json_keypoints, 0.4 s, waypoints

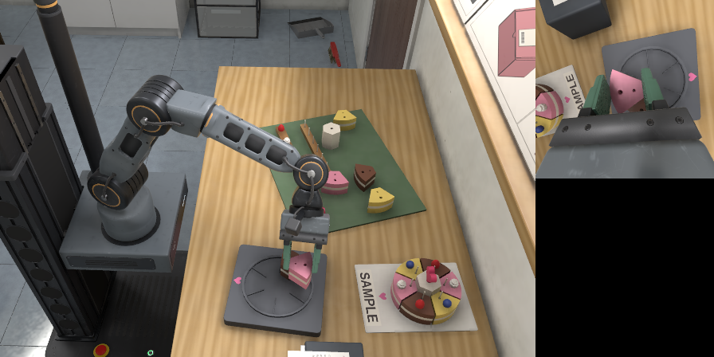R 510 -267 119, -7 -63 -77, -99 11 0, 46. Base. Camera 467 -886 1002, -3 70 -72, 100 4 0
{"arm": {"points": [517.7, -191.2, 211.0, 542.8, -270.9, 118.7, 476.7, -263.7, 118.5]}, "base": [0.0, 0.0, 0.000]}

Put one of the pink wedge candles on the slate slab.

{"arm": {"points": [518.1, -191.7, 192.2, 540.8, -271.9, 100.5, 479.6, -265.3, 100.2]}, "base": [0.1, 0.0, 0.000]}
